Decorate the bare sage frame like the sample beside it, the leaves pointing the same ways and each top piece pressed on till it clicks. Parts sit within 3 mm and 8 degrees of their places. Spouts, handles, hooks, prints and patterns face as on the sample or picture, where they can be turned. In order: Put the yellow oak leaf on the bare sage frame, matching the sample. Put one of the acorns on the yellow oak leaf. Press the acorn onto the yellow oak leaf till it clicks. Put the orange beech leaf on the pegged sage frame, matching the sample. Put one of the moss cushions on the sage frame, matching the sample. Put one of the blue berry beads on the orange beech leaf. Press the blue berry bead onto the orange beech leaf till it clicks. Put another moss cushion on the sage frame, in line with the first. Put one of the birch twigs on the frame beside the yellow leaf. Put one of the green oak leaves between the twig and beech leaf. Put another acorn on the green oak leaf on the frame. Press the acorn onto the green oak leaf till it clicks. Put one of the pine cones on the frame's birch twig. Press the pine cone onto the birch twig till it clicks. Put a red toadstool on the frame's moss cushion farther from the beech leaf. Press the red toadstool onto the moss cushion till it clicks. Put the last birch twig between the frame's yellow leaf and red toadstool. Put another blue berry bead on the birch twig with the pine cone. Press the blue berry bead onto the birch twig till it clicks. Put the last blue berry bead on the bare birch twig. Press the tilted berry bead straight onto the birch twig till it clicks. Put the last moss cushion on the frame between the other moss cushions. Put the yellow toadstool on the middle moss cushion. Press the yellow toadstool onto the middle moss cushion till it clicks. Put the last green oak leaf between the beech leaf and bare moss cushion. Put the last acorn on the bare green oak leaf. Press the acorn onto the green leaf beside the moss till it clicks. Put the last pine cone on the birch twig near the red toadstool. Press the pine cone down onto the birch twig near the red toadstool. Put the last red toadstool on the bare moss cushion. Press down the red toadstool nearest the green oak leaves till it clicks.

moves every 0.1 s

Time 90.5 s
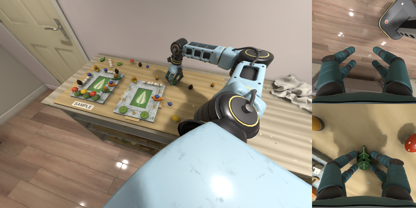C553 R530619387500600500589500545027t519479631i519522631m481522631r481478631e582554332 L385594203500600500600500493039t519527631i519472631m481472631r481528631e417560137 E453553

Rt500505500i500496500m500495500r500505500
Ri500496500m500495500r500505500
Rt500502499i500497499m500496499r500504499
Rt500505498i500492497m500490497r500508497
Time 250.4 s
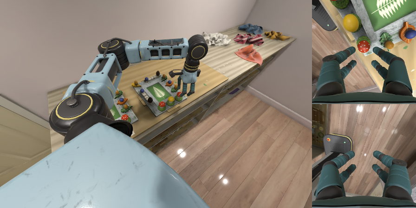C553 R616594206500600500582500443040t518472631i519528631m481528631r481472631e584554137 L537601349500600500488500599038t519528631i519473631m481473631r481527631e461553347 E546553

hold
hold
L499501500
L499510499
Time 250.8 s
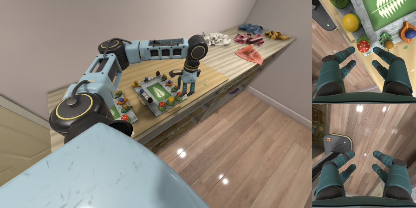C553 R616595206500600500582500443040t518472631i519528631m481528631r481472631e584554137 L537602349500600500488500599039t519528631i519472631m481472631r481528631e461553347 E546553

L499520499
L499524500
L499521500
L499513500
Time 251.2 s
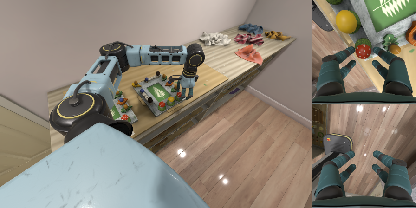C553 R616595206500600500582500443040t518472631i519528631m481528631r481472631e584554137 L537609349500600500488500599039t519528631i519472631m481472631r481528631e461556347 E546553

L499506499
hold
Lt500493500i500506500m500506500r500494500
Lt500487500i500512500m500512500r500488500
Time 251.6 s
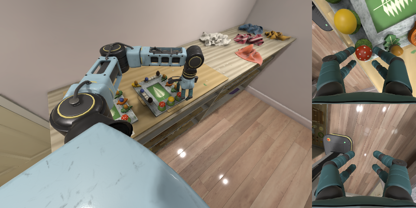C553 R616595206500600500582500443040t518472631i519528631m481528631r481472631e584554137 L537610348500600500488500599034t519525631i519474631m481474631r481526631e460556347 E546553

Lt500487500i500512500m500512500r500488500
Lt500494500i500506500m500507500r500490500
Lt500496500i500506500m500505500r500495500
Lt500498499i500503499m500502499r500498499
